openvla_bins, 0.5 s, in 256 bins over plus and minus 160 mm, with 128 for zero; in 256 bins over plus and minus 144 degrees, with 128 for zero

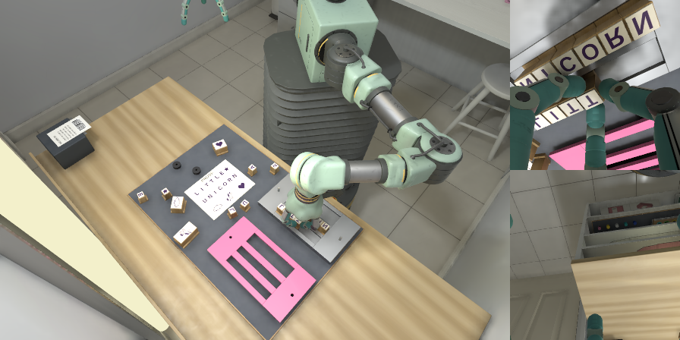R -174 -543 1166, 1 57 82, 13 81 -57, 142, tips 0 -82 147, 71 41 147, -71 41 147. L 120 138 910, -1 56 83, 72 58 -38, 15, tips 0 13 146, 16 -9 146, -14 -7 147. Base. Camera 882, -1 -57 -82

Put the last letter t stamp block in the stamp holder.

128 128 128 128 128 128 255 128 128 128 128 128 128 128 128 128 127 129 127 128 128 128 37 128 132 129 136 126 130 120 125 131 128 128 128
